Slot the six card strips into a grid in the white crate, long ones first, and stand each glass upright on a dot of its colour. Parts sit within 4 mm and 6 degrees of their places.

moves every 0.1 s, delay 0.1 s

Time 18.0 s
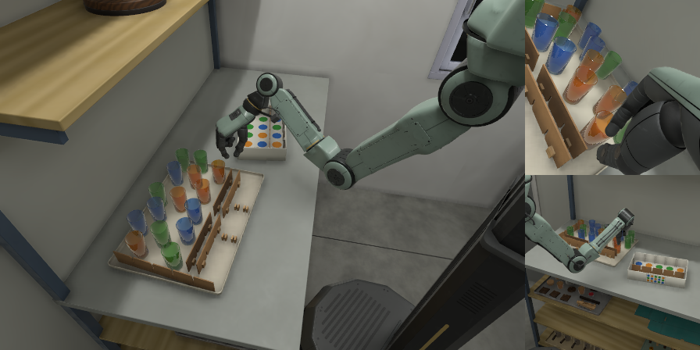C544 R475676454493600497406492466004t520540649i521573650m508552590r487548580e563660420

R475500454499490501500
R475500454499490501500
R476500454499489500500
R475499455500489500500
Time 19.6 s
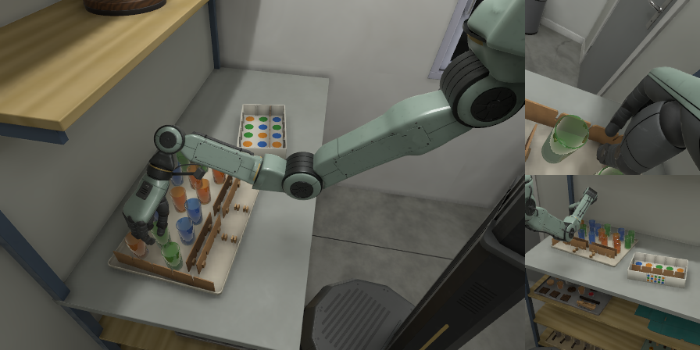C544 R430677370498600492448492415004t520540649i521573650m508552590r487548580e528642394

R488517477500494501500
R494511489499497501500
R498503498499499501500
hold
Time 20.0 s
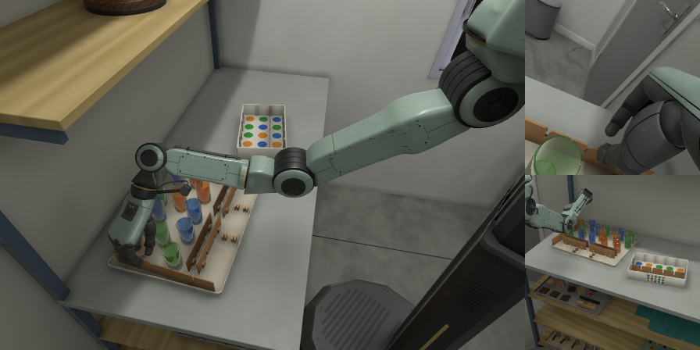C544 R425683361498600492455492411004t520540649i521573650m508552590r487548580e521634389

hold
R501509501
R501518500
R501519500
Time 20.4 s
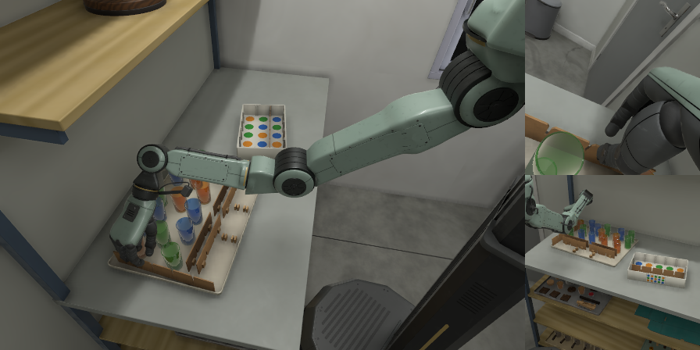C544 R425685362498600492455492411004t520540649i521573650m508552590r487548580e521635389

R500516500t500503500
R500512501t500506500i500496501
R501507500
R500503500t500506500i501495500
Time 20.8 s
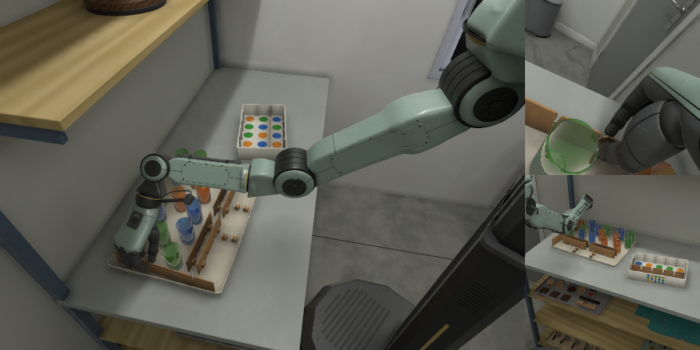C544 R425692362498600492455492411000t520543649i521572651m508552590r487548580e522635389

Rt500506500i501494500
Ri501493500
Rt500502500
Rt500504498i501495497m500501499r500500499
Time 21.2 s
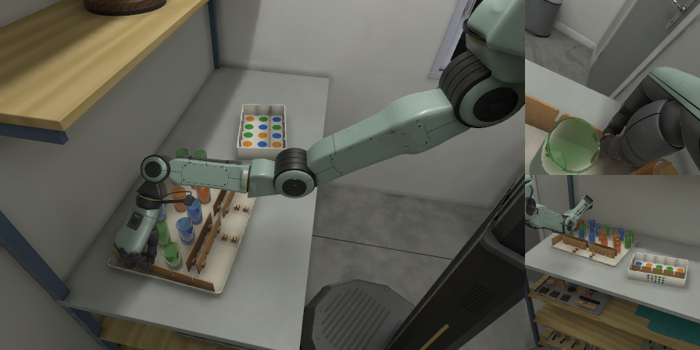C544 R425692362497600492455492411000t520548650i522567651m508552590r487548580e522635389

Rt501509496i501493496m500500497r500500497
R500498500t501513495i501492496m500499496r500500496
R500485500t501511496m500500496
R501470500t501509497i502490497m500500496r500500496
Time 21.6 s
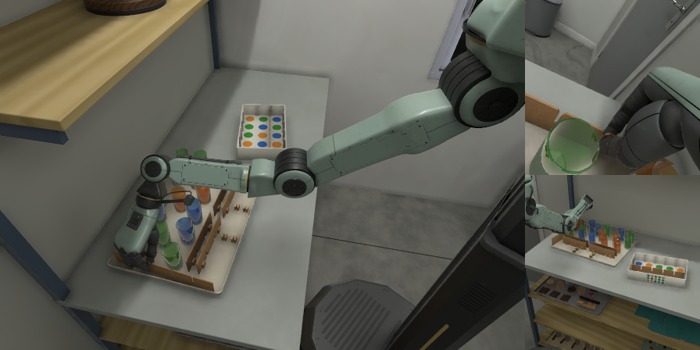C544 R425691362498600492455492411000t519549648i522566650m508552587r487548576e522635389

R501457500m500500496
R502453503500501500500m500500496r500500497
R507462519500505500500m500500496r500501497
R515476536500508500500
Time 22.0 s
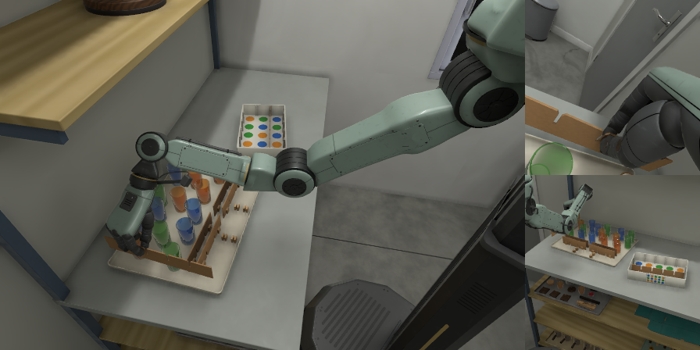C544 R426673363496600492453491412000t520549648i522566650m508552582r487548573e522635389

R520489545500510499500m500500496r500501497
R521497549500511499500
R521501550500511499500m500501497r500501497
R520501549500510499500
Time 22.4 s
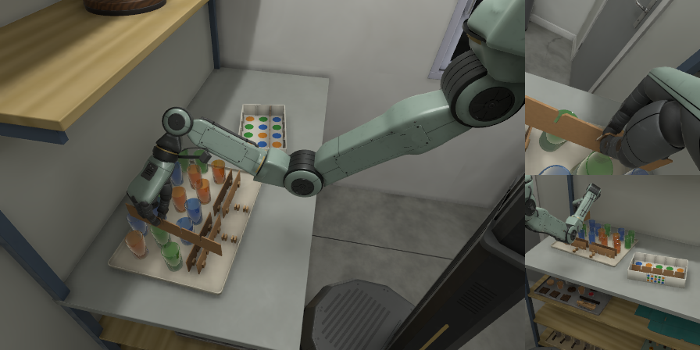C544 R434668383495600493440491421000t520549648i522566650m508552577r487549569e529643397

R521501549500510500500
R521501550501511500500m500501499r500502499
R521501550501511499500
R520500549500510499500
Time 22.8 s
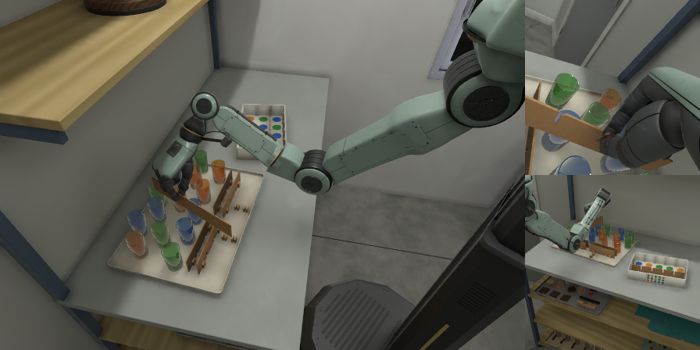C544 R444668405493600494428491432000t520549648i522566650m508554576r487551567e538649405

R520501549500510500500
R520501549501510500500
R521500549501511499500
R521500548501511499500
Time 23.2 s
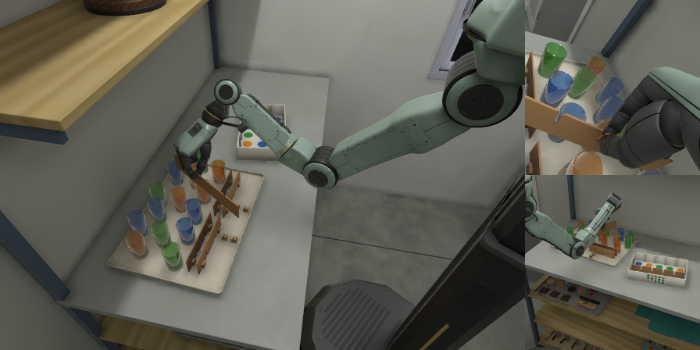C544 R453668428492600495418491444000t520549648i522566650m508554576r487552567e546653413

R520500548501510500500
R520500549501510500500
R520500549500511500500
R520500548500511500500
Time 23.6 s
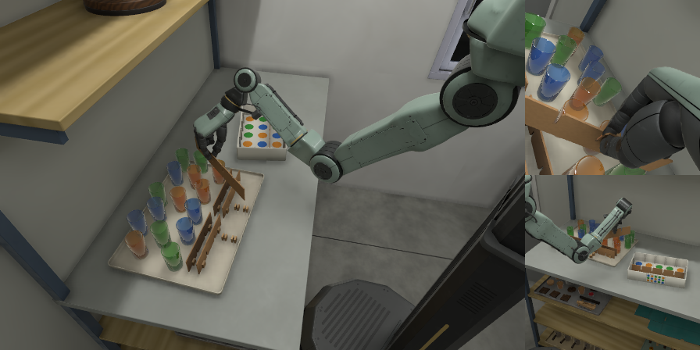C544 R462669449492600497409491459000t520549648i522566650m508554576r487552567e552654421

R520500548501510500500
R520500548501510499500
R520499548501511499500
R520500549501511500500t502509497
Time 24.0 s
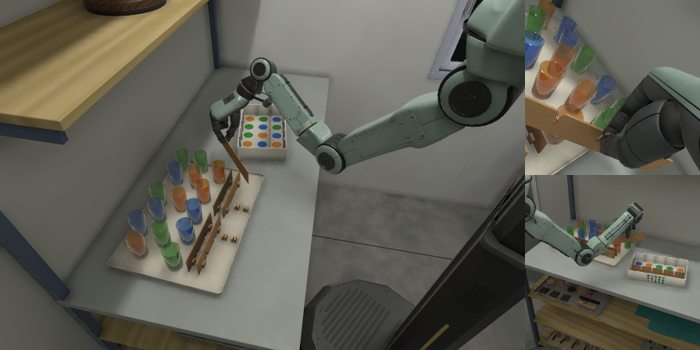C544 R471669471492600498404492474000t520549648i522566650m508554576r487552567e557652429

R520500549501511500500
R521500548501510500500
R520500548501510500500
R520500548501511500500
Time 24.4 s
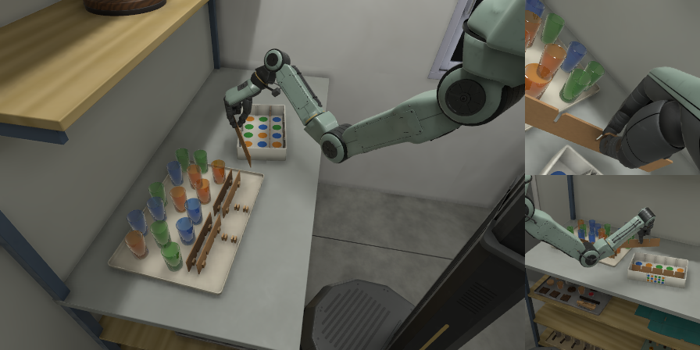C544 R481669493491600500401492490000t520549648i523566650m508554576r487552567e562649437

R520499548501511500500
R520500548501511500500
R520501548501511500500
R520503547501510500500
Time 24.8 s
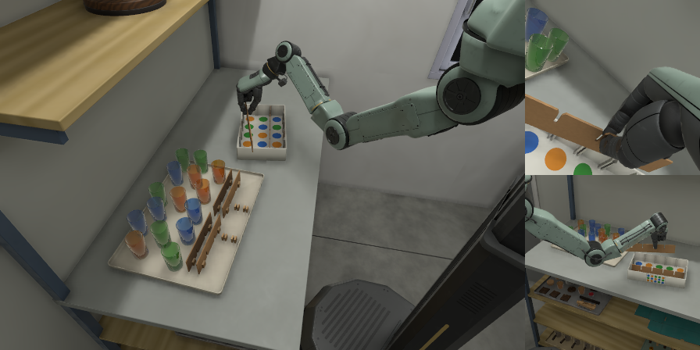C544 R490669515492600502401492507000t520549648i523566650m508554576r487552567e565644446

R516507538501509500500
R511510526501507500500
R505507513
hold
